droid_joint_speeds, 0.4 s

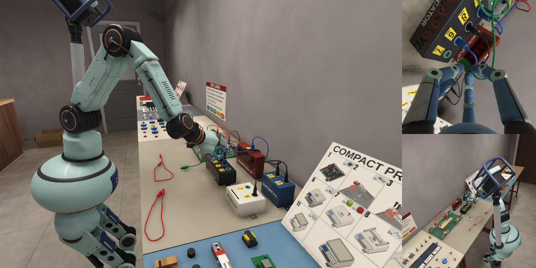R joints 37 30 113 98 46 -140, 539 -209 141, 76 27 -59, 56 21 80, 9, tips 0 -19 147, 12 7 147, -5 2 143. Torso joints 287. Base. Camera 236 -956 499, 25 91 -33, 96 -27 -1

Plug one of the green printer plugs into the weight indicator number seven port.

[0.01, 0.11, -0.08, 0.04, 0.03, -0.02, 1.00, 0.000, 0.000, 0.000, 0.000, 0.000, 0.000, 0.000, 0.000, 0.000, 0.000, 0.000, 0.000, 0.000]
